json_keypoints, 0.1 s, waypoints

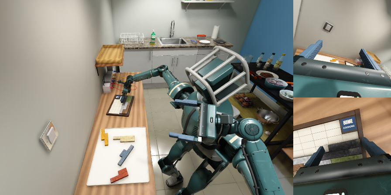R 318 -711 49, 34 -20 -92, -50 -86 0, 110. L 353 131 537, 75 -66 -7, -59 -71 39, 110. Base. Camera 589 404 880, -34 -72 -60, -91 42 1
{"right": {"points": [277.0, -687.1, 158.9, 350.9, -654.4, 48.9, 285.4, -766.7, 48.3]}, "left": {"points": [263.5, 210.1, 545.0, 314.5, 84.6, 561.8, 391.5, 176.5, 511.5]}, "base": [0.0, 0.0, 0.000]}

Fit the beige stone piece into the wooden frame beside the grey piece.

{"right": {"points": [288.2, -646.1, 181.9, 355.5, -603.0, 71.3, 307.1, -723.6, 71.2]}, "left": {"points": [263.5, 210.2, 544.4, 314.5, 84.7, 561.2, 391.5, 176.6, 510.9]}, "base": [0.3, 0.3, 0.000]}
